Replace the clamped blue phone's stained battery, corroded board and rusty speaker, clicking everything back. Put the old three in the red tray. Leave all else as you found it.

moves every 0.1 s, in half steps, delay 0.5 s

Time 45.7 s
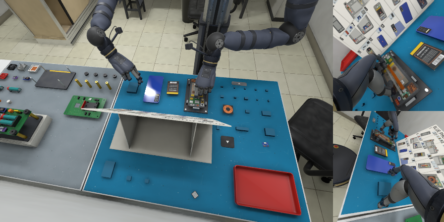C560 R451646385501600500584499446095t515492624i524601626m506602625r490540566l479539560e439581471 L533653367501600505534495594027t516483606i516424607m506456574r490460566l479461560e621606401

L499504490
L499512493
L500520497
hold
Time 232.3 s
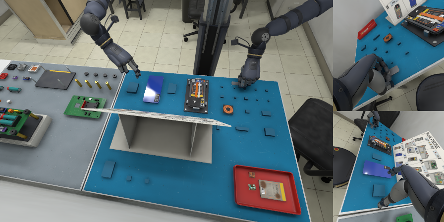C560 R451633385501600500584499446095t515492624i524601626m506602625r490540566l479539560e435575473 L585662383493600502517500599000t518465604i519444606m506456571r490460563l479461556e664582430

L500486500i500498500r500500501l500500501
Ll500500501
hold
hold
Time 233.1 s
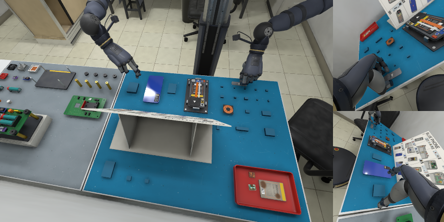C560 R451633385501600500584499446095t515492624i524601626m506602625r490540566l479539560e435575472 L585656383493600502517500599000t518463606i519442608m507457574r490460566l478461560e665580430

hold
hold
hold
hold
hold
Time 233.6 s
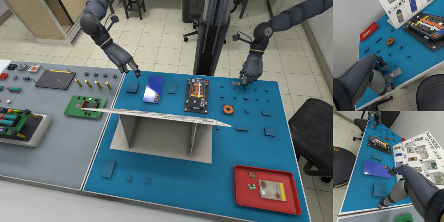C560 R451633385501600500584499446095t515492624i524601626m506602625r490540566l479539560e435575473 L585656383493600502517500599010t518471607i518435608m507457574r490460566l478461560e665580430

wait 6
L500504500
L500506500
L500504500
hold
hold
hold
hold
hold
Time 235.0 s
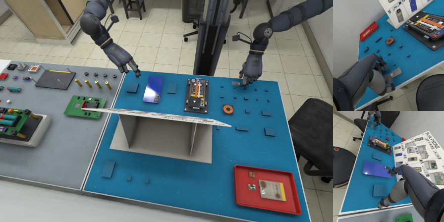C560 R451633385501600500584499446095t515492624i524601626m506602625r490540566l479539560e435575473 L585657383493600502517499599013t518473606i518433608m507457574r490460566l478461560e665580430

hold
L500514497499500501500
L500528497499502501500
L500526497
L500516500
L500508500
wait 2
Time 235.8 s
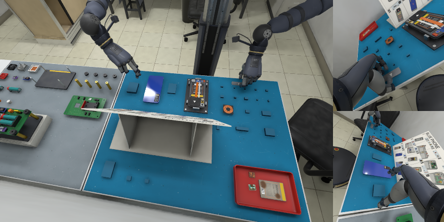C560 R451633385501600500584499446095t515492624i524601626m506602625r490540566l479539560e435575473 L585659382493600501517500598013t518473606i518433608m507457574r490460566l478461560e665581430

Lt500496500i500504500
Lt500495500i500505500
hold
Li501505500
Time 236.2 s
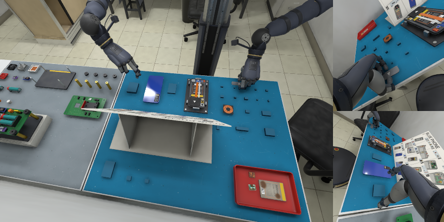C560 R451633385501600500584499446095t515492624i524601626m506602625r490540566l479539560e435575473 L585662382493600501518500598013t518473606i518433608m507457574r490460566l478461560e664582431

Lt500501499i501502499r500500499
Lt500499498i501504498m500500497r500500498l501500498
Lt500497498r500500497
L500496500t500495498i500504498m500500497r500500497l501500497
L500490500m500500497r500500497
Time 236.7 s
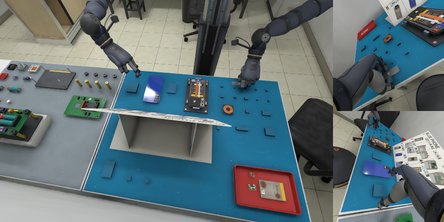C560 R451633385501600500584499446095t515492624i524601626m506602625r490540566l479539560e435575473 L585662382493600501518500598008t518470607i518437608m507457574r490460566l478461560e664582431

L500482500i501505498m500500497r500500497l501500497
L500476500m500500497r500500497
L500476500m500500497r500500497l500500498
L500482500m500500497r499500497l500500498e507494493
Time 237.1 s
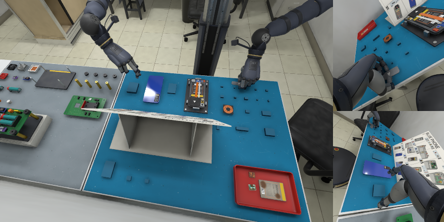C560 R451633385501600500584499446095t515492624i524601626m506602625r490540566l479539560e435575473 L585662382493600501518500598008t518470606i518437608m507457572r490460564l479461558e664582431

L501490501e504496493
Li500506498m500500497r500499498l500499498e502498496
hold
hold
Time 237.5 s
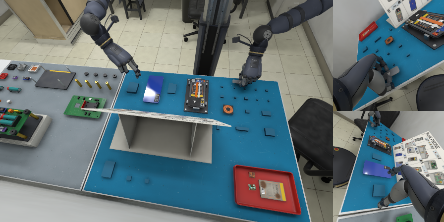C560 R451633385501600500584499446095t515492624i524601626m506602625r490540566l479539560e435575473 L585658382493600501518500598008t518470606i518437608m507457568r491460561l480461555e665581430

L500476500i501506497m500499498r499499499l500499499
L494452500
L467448501
L438456502500498500500m500499500r500499499l500499499
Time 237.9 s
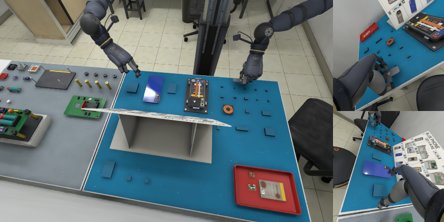C560 R451633385501600500584499446095t515492624i524601626m506602625r490540566l479539560e435575473 L585656382493600501518500598008t518470606i518437608m507456565r490460558l479460553e666580429

L415472501500496500500
L401490501499496501500e411574514
L398498501
L400500499501498501500
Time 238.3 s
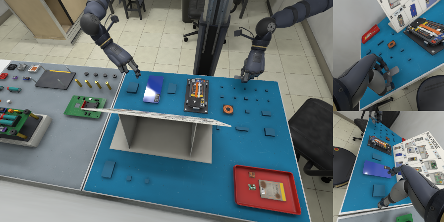C560 R452633385501600500584499446095t515492624i524601626m506602625r490540566l479539560e435575472 L584649382493600501518500598008t518470606i518437608m507456563r490459557l478459552e667578429

L398500501501496501500
L400500502500496503500e400540502
L407510501e410530495
L419520500500498503500e424522496
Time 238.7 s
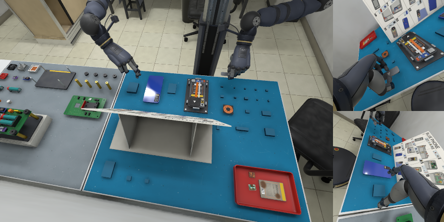C560 R451633385501600500584499446095t515492624i524601626m506602625r490540566l479539560e435575472 L565645383492600500516501599009t518470606i518437608m507455563r490458556l478458551e653591433

L450530500
L482536501
L500524500
L503508500
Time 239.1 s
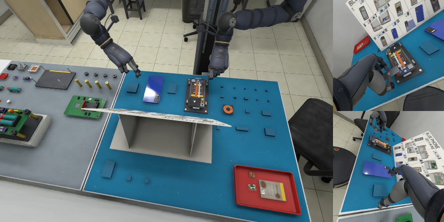C560 R451633385501600500584499446095t515492624i524601626m506602625r490540566l479539560e435575473 L543645384491600501513501599009t518470606i518437608m507455563r490458556l478458551e630602435

hold
hold
hold
hold
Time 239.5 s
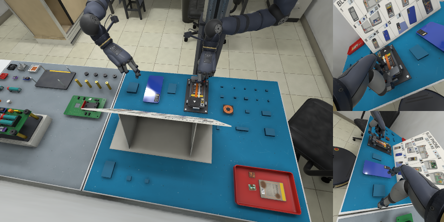C560 R451633385501600500584499446095t515492624i524601626m506602625r490540566l479539560e435575473 L533652384490600501513501599009t518470606i518437608m507455563r490458556l478458551e619606434

hold
L500508500500502500500
L500518500500504500500
L500516500500504500500
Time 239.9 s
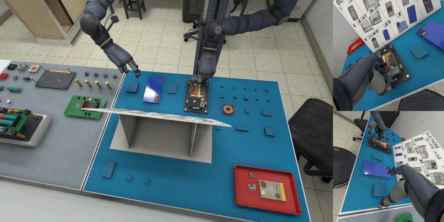C560 R451633385501600500584499446095t515492624i524601626m506602625r490540566l479539560e435575473 L534652384490599501512501599009t518470606i518437608m507455563r490458556l478458551e619605434

L500510500
L500504500500502500500
hold
L500500500
hold
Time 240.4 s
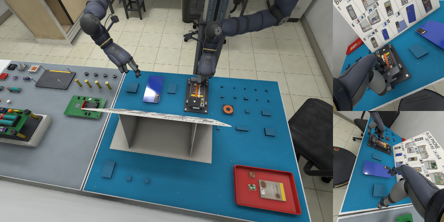C560 R451633385501600500584499446095t515492624i524601626m506602625r490540566l479539560e435575473 L534654384490599501514501599009t518470606i518437608m507455563r490458556l478458551e619605434

hold
Lt500498499i501503498r500499500
Lt500500499i500501500r500500499
Lt500502500i500498500r500501500
